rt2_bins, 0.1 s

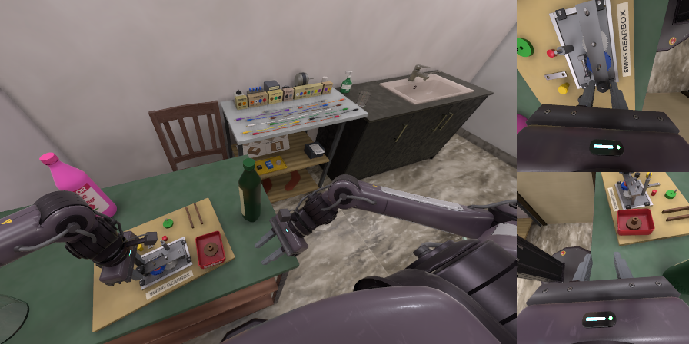R 321 -131 91, 1 76 -64, 100 -1 0, 40. L 422 203 71, 0 0 -100, -98 19 0, 28. Base. Camera 128 -32 664, 62 -27 -73, -40 -92 0

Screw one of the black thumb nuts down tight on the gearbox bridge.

0 128 128 128 128 128 128 162 128 128 128 128 128 174 191 128 128 128
